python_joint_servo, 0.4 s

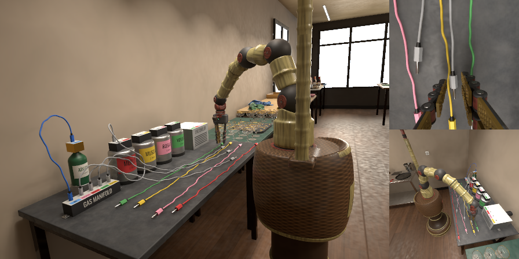R joints 39 26 54 50 1 49 52, 560 -422 824, 1 1 -100, 100 -2 1, 28. Torso joints 209. Base. Camera -141 1105 1265, 50 -84 -21, -87 -50 -6
arm.servo_j([0.679, 0.457, 0.938, 0.873, 0.019, 0.861, 0.902])
arm.gripper.move(0.028)
torso.move(0.209)
base.move(0.000, 0.000, 0.000)

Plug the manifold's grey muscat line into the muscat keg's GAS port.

arm.servo_j([0.676, 0.468, 0.940, 0.869, 0.006, 0.847, 0.914])
